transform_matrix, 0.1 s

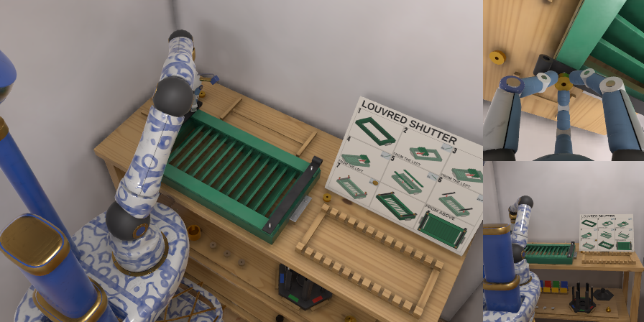R 534 165 82, 1 1 -100, -100 7 -1, 19, tips 0 -17 145, 14 9 145, -16 9 145. Base. Camera -328 -629 1220, 51 36 -78, 54 -84 -3
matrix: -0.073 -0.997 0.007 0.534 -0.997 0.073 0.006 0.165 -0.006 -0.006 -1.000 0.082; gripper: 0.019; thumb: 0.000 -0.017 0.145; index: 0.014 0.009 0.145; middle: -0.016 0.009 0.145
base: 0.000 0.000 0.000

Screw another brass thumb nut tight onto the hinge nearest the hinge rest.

matrix: -0.073 -0.997 0.007 0.534 -0.997 0.073 0.006 0.164 -0.007 -0.006 -1.000 0.081; gripper: 0.004; thumb: 0.000 -0.002 0.137; index: -0.006 -0.001 0.134; middle: 0.005 -0.003 0.133
